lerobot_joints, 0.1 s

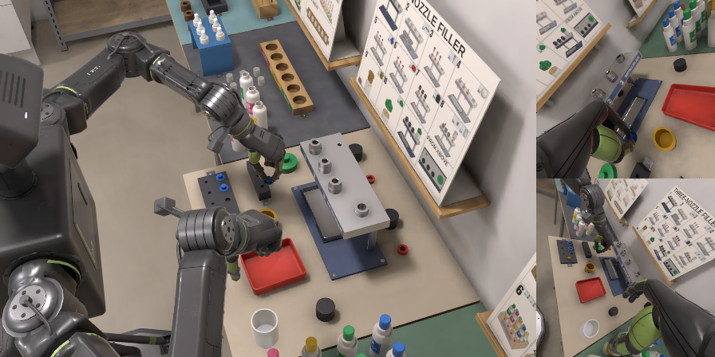R joints 102 63 -73 131 -86 75 -149, 372 -159 317, -1 -1 -100, 76 65 -1, 72, tips 15 3 125, 24 90 126, 6 90 126, -10 40 66, -22 39 59. L joints 81 55 -86 114 63 -58 36, 488 164 149, 0 0 -100, -87 49 0, 2, tips 15 -35 124, 16 -58 126, 7 -45 63, -10 -43 56, -22 -42 51. Torso joints 385. Base. Camera 287 -735 1151, 15 66 -74, 96 -27 -5
{"right_j1.pos": 101.5, "right_j2.pos": 63.3, "right_j3.pos": -72.8, "right_j4.pos": 130.5, "right_j5.pos": -86.1, "right_j6.pos": 75.4, "right_j7.pos": -149.4, "right_grip.pos": 75, "right_thumb_x.pos": 14.9, "right_thumb_y.pos": 3.3, "right_thumb_z.pos": 124.5, "right_index_x.pos": 24.0, "right_index_y.pos": 90.5, "right_index_z.pos": 125.9, "right_middle_x.pos": 5.8, "right_middle_y.pos": 90.5, "right_middle_z.pos": 125.6, "right_ring_x.pos": -9.9, "right_ring_y.pos": 40.0, "right_ring_z.pos": 66.0, "right_little_x.pos": -21.5, "right_little_y.pos": 39.4, "right_little_z.pos": 59.4, "left_j1.pos": 80.5, "left_j2.pos": 55.3, "left_j3.pos": -85.8, "left_j4.pos": 114.4, "left_j5.pos": 62.8, "left_j6.pos": -57.6, "left_j7.pos": 35.7, "left_grip.pos": 2, "left_thumb_x.pos": 15.3, "left_thumb_y.pos": -35.0, "left_thumb_z.pos": 124.1, "left_index_x.pos": 15.7, "left_index_y.pos": -58.3, "left_index_z.pos": 125.5, "left_middle_x.pos": 6.7, "left_middle_y.pos": -45.2, "left_middle_z.pos": 62.8, "left_ring_x.pos": -10.1, "left_ring_y.pos": -43.4, "left_ring_z.pos": 55.6, "left_little_x.pos": -22.1, "left_little_y.pos": -42.0, "left_little_z.pos": 51.1, "t1.pos": 385.1, "forward.pos": 0.0, "left.pos": 0.0, "turn_left.pos": 0.0}

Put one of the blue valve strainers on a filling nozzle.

{"right_j1.pos": 101.4, "right_j2.pos": 63.4, "right_j3.pos": -72.8, "right_j4.pos": 130.6, "right_j5.pos": -86.1, "right_j6.pos": 75.4, "right_j7.pos": -149.4, "right_grip.pos": 76, "right_thumb_x.pos": 14.7, "right_thumb_y.pos": 3.2, "right_thumb_z.pos": 124.6, "right_index_x.pos": 24.0, "right_index_y.pos": 90.4, "right_index_z.pos": 125.9, "right_middle_x.pos": 5.8, "right_middle_y.pos": 90.6, "right_middle_z.pos": 125.6, "right_ring_x.pos": -9.9, "right_ring_y.pos": 39.9, "right_ring_z.pos": 65.9, "right_little_x.pos": -20.7, "right_little_y.pos": 39.4, "right_little_z.pos": 59.0, "left_j1.pos": 84.5, "left_j2.pos": 47.0, "left_j3.pos": -83.6, "left_j4.pos": 106.1, "left_j5.pos": 67.1, "left_j6.pos": -61.5, "left_j7.pos": 33.8, "left_grip.pos": 0, "left_thumb_x.pos": 16.2, "left_thumb_y.pos": -43.4, "left_thumb_z.pos": 121.6, "left_index_x.pos": 16.8, "left_index_y.pos": -49.8, "left_index_z.pos": 122.3, "left_middle_x.pos": 6.6, "left_middle_y.pos": -44.6, "left_middle_z.pos": 63.0, "left_ring_x.pos": -10.2, "left_ring_y.pos": -43.7, "left_ring_z.pos": 55.3, "left_little_x.pos": -21.4, "left_little_y.pos": -41.2, "left_little_z.pos": 51.0, "t1.pos": 385.2, "forward.pos": -0.1, "left.pos": 0.1, "turn_left.pos": 0.0}
